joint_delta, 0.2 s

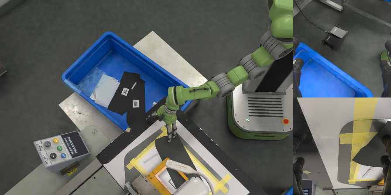R joints 59 30 33 67 59 -138 -48, 413 -701 454, 28 -26 -92, 71 71 2, 126, tips 18 -74 146, 18 70 148, -18 74 147, -18 -74 147. L joints -4 41 41 16 90 -122 41, 643 -29 429, -11 -73 -67, -98 19 -6, 126, tips 18 74 147, 18 -74 147, -18 -74 147, -18 74 147. Torso joints 541. Camera 873 -669 1926, -38 -7 -92, -5 100 -5

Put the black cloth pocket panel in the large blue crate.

R481514512474500470529485t500512500i500492499m500489500r500511500 L501499501500501499500500
